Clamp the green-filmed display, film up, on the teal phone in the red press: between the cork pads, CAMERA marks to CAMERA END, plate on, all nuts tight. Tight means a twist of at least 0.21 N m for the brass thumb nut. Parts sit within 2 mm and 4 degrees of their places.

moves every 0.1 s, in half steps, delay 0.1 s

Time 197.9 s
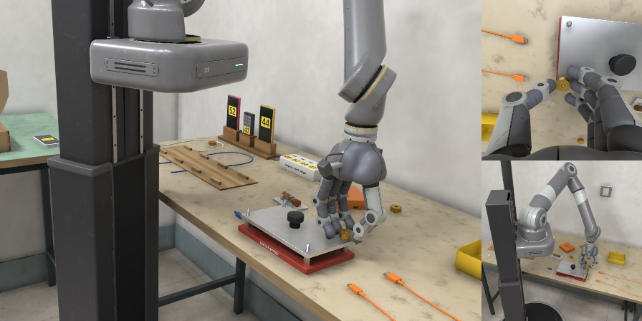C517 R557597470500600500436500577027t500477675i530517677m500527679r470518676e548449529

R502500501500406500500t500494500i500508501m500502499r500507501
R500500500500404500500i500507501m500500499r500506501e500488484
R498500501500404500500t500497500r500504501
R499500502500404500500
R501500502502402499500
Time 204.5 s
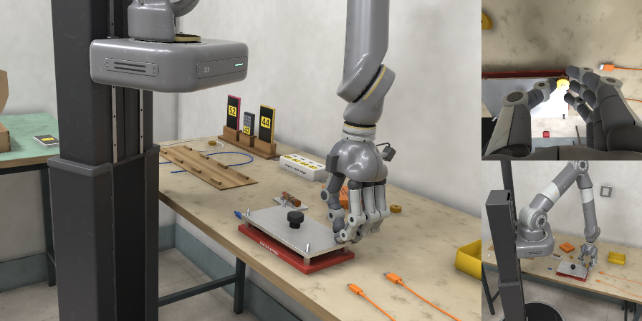C517 R557597471500600500541500409022t500478675i530516677m500524679r470516677e547436507

R501500498500600500500
R501502498500598500500e504518536
R499502498498596501500e504526546
R499500498498596501500
R499502498500596500500e503520532
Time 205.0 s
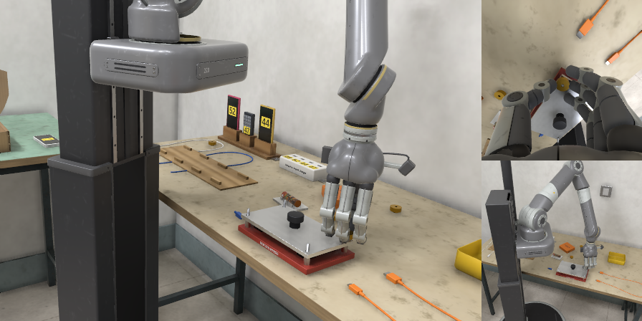C517 R557597470500600500449500414022t500479675i530516677m500524679r470516677e548441517

R499502498500596500500
R499502498500594500500
R499502498500596500500
R499502498500596500500
R499502498501596502500e501520527
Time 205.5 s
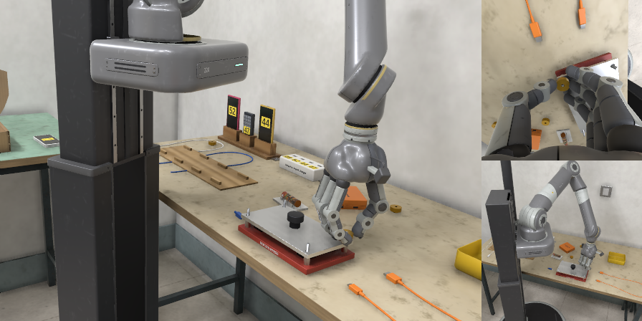C517 R557597470500600500401500489022t500479675i530516677m500524679r470516677e548445524

R499502498501596502500i500499500m500489498
R499500498500596500500
R498502499500596500500
R498502501500590500500
R500502500500554500500
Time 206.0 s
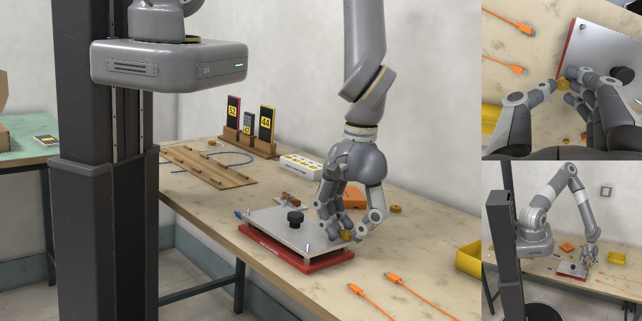C517 R557597469500600500432500573022t500479675i530515677m500524679r470516677e548450530

R500502500
R500502500500502500500
Rt500507498m500488496r500499500
hold
Rt500505498m500491497
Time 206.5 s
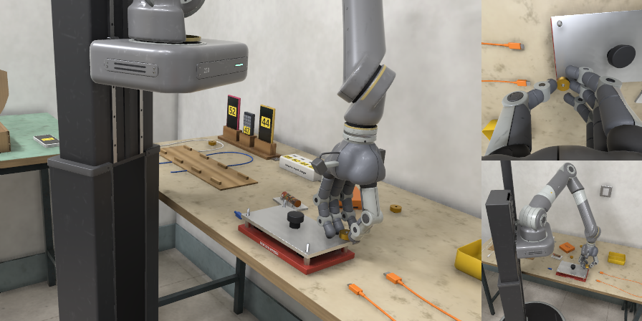C517 R557597469500600500452500588022t500479675i530515677m500524679r470515677e548451531

R500502500500492500500t500502499m500497499
R500502500500484500500t500499500i500501500m500501500r500502500
R501502502501468502500t500498500i500503500m500502500r500503500
R501500502501448502500t500496500i500504500m500503500r500505500
R501500502500426500500t500496500i500505500m500504500r500505500e500492492
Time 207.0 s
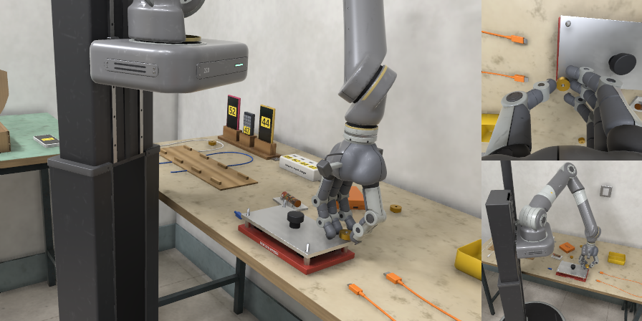C517 R557597470500600500437499577026t500477675i530516677m500526679r470517677e548450530

R501500502499410498500t500492500i500510501m500505499r500510501
R500500500499404498500t500494500i500509501m500503499
R500500500500404500500i500508501m500501499r500507501
R501500502500404500500m500499500
R501500502500404500500m500498500
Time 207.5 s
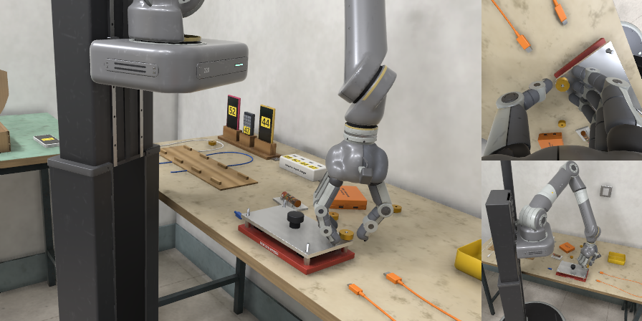C517 R557597470500600500400500501037t500470675i530527678m500530678r470527678e548447526

R499500502500404500500
R500500500500402500500e499488482
R498498501500402500500
R498498501500404500500
R498500501500404500500
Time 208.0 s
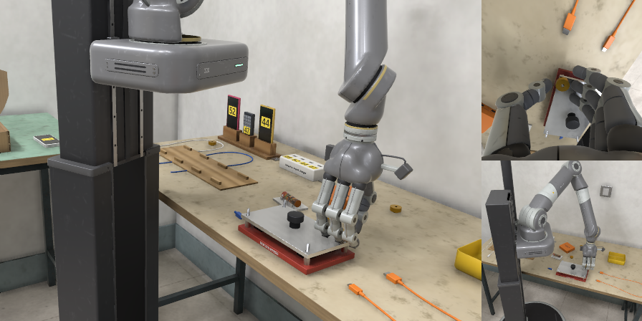C517 R557597470500600500440500420036t500470675i530528678m500529678r470528678e548442520

R498500501500404500500e500488475
R498500501500402500500
R498500501500404500500
R498500499500404500500
R498500499501400502500
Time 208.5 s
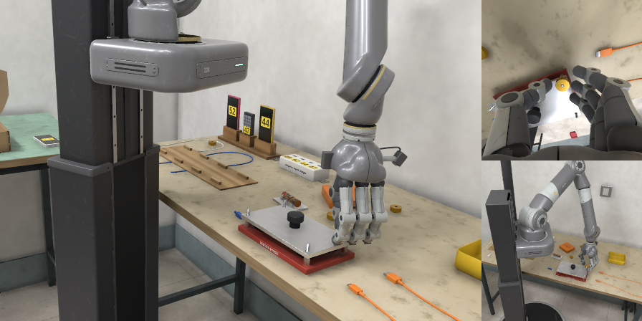C517 R557597471500600500528500404036t500470675i530528678m500529678r470528678e547438512

R498500499501398502500e497488468
R499500498502398499500
R498500499502398499500e495486460
R498498499500400500500
R499498498500398500500
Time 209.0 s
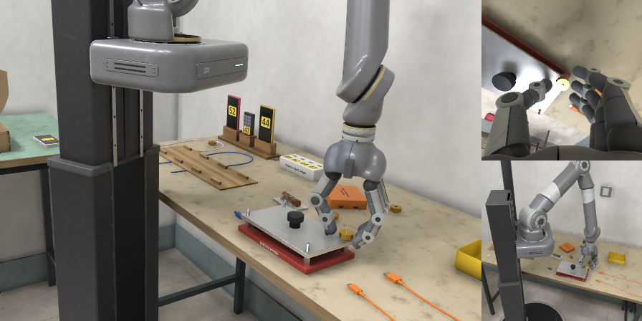C517 R556597470500600500595500470036t500470675i530528678m500529678r470528678e546435502

R499500498500398500500
R499500498500400500500
R499500498500400500500
R500500500500398500500
R501500498500398500500
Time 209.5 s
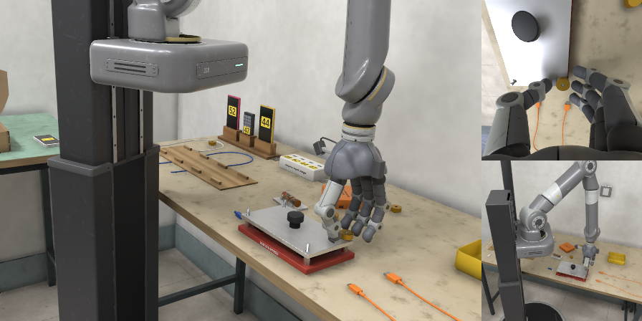C517 R556597470500600500578500563036t500470675i530528678m500529678r470528678e544431487

R501500498501400502500
R502500499501400502500
R502500501500400500500
R502500499500400500500
R502500499500400500500
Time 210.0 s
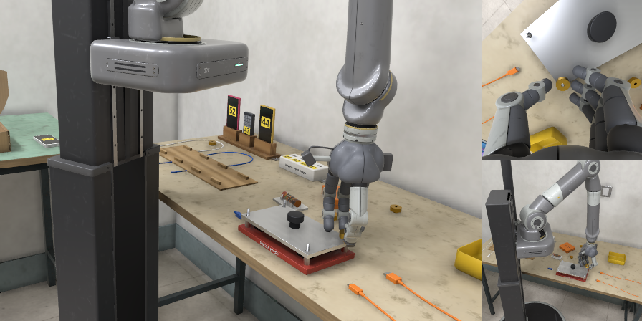C517 R557597469500600500491500600036t500470675i530528678m500529678r470528678e542430479

R502500501502400499500e497500488
R502500501502402499500
R500498500500408500500
R500498500500418500500
R500500500500448500500
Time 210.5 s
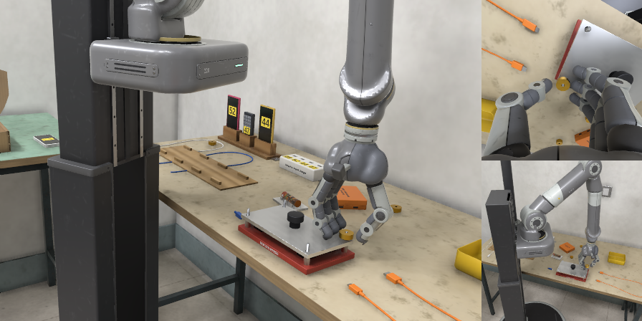C517 R557597470500600500415500553036t500470675i530528678m500529678r470528678e541430476

R500500500500480500500
hold
R500500500
Rt500501501i500498501m500497500r500498501
Rt500510501i500490501m500489500r500490501
Rt500511500i500488500m500488500r500488500
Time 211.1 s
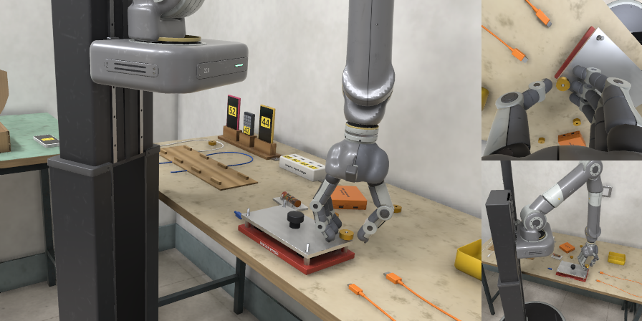C517 R557597470500600500408500538035t500470675i530528678m500528678r470528678e540430474

Rt500508500i500497500m500497500r500497500
R502500499t500499499i500502499m500499499r500502499
Rt500502498i500502499m500497498r500502499
R500500500500504500500t500505497i500499498m500494497r500499498
R500500500499538498500m500495498
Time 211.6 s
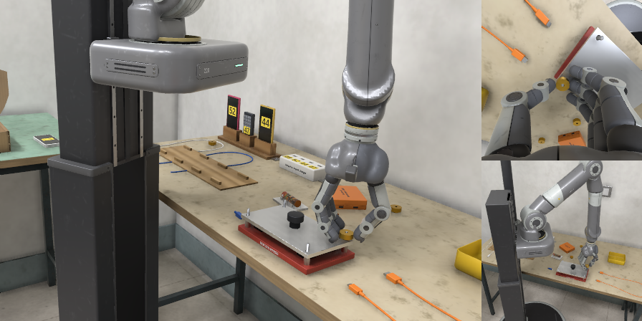C517 R557597470499600500408499538025t500476676i530522678m500525679r470522678e540430474

R499500498499580498500t500507498i500495499m500492498r500495499
R499500498500602500500
R499500498501608502500i500497500
R498500501500608500500m500491497
R498500501500606500500t500506498i500499500m500490497r500499500
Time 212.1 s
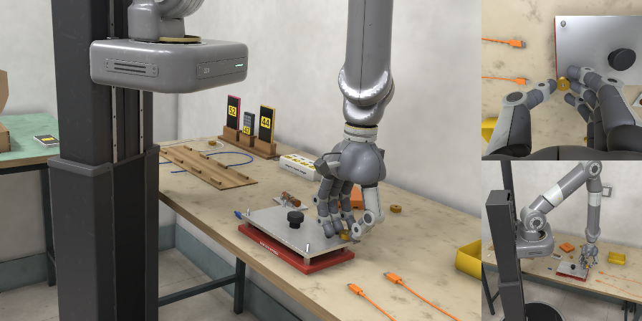C517 R557597469500600500457500590022t500479675i530517676m500525679r470517676e541430476

R498500501500606500500
R498500501500606500500
R498500501500606500500e507502527
R500500500500606500500
R500500500500610500500m500490498
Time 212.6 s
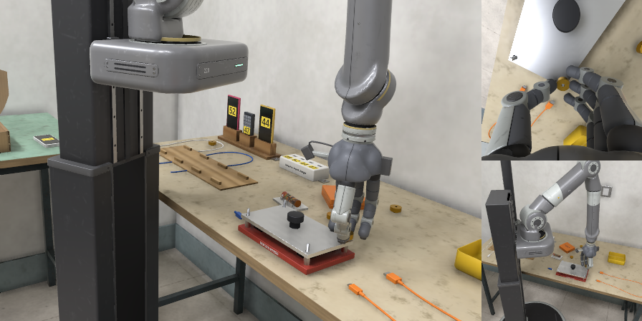C517 R556597470500600500554500584022t500479675i530516676m500524678r470516676e542430480

R500500500500608500500
R501500502500606500500
R501500502500606500500i500499500r500499500
R500500500500606500500e512514561
R500502500500606500500
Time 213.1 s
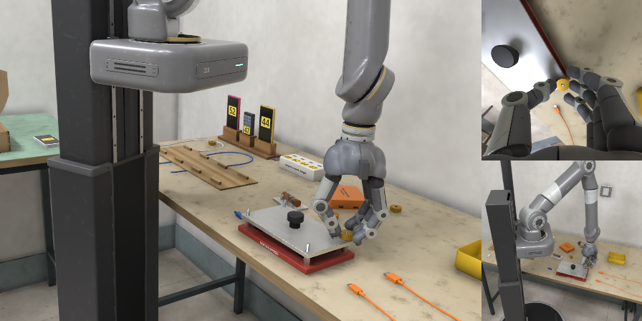C517 R556597470500600500600500495022t500478675i530516676m500524679r470516676e544432491

R501500502498604501500
R500500500500602500500
R502502499500602500500e506518546
R502500499500602500500
R502500499500602500500
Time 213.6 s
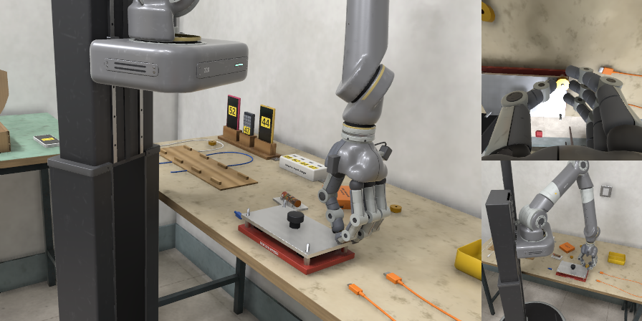C517 R557597470500600500549500413022t500478675i530515676m500523679r470515676e547436506

R502502499500598500500
R502500499500596500500e504518538
R500500500500598500500e503526551
R502502499500598500500
R501502498500598500500
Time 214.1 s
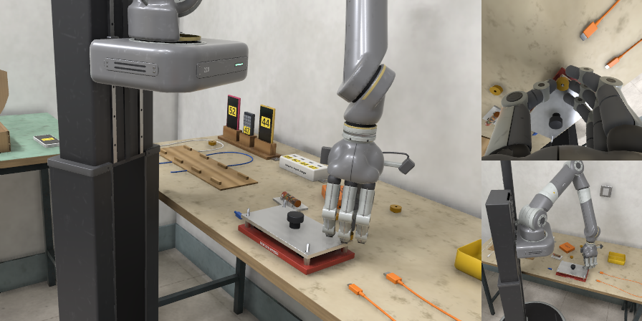C517 R557597470500600500457500410022t500478675i530515676m500524679r470515676e548441517

R501500498500598500500
R500500500501598502500e502518529
R500502500501598502500t500506498
R500502500500598500500
R499502498498598501500t500507498m500490496
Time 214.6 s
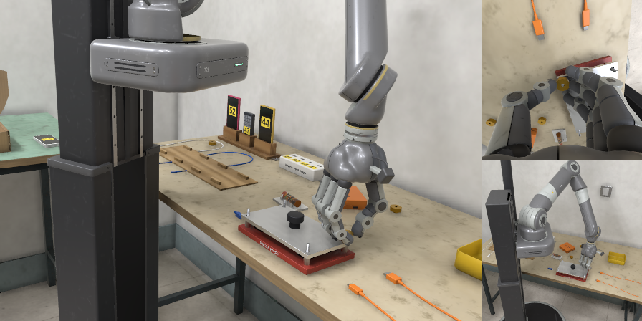C517 R557597470500600501402500482022t500479675i530515676m500524679r470515676e548445524

R499502498498596501500
R499502498500598500500
R499502496500580500500
R499500498500540500500
hold
